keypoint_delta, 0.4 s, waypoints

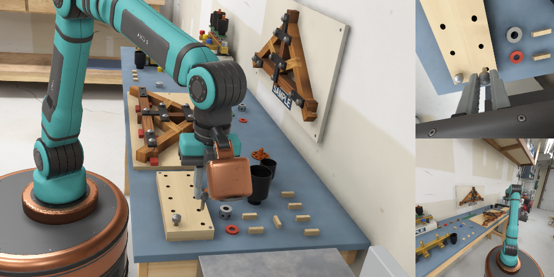R 42 467 714, 0 100 0, 98 0 20, 16. Base. Camera 560, 5 44 90, 99 -10 0

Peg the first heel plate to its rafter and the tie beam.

R449471663515500503484500497 B500500500
